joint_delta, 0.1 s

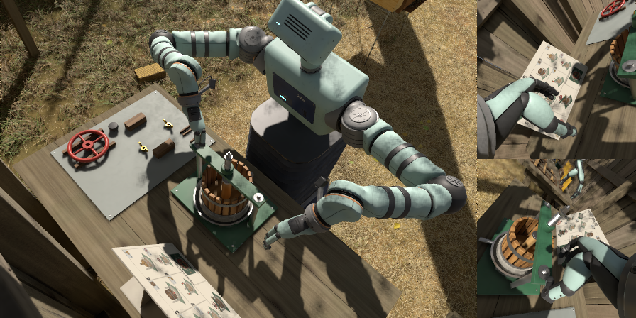R joints 89 61 -42 116 117 -88 38, 494 -69 223, 1 2 -100, 45 89 2, 28, tips 12 11 91, 13 67 91, 5 37 61. L joints 95 99 -58 108 124 -77 34, 543 315 258, 0 0 -100, -91 42 0, 66, tips 13 0 105, 17 -79 106, 4 -79 105. Torso joints 124. Base. Camera 871 415 1042, -43 -36 -83, -73 68 8

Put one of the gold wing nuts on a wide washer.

R500500500500500500500501t501499503i500503504m500500504 Lt500500500i500500500m500500500 B500500500
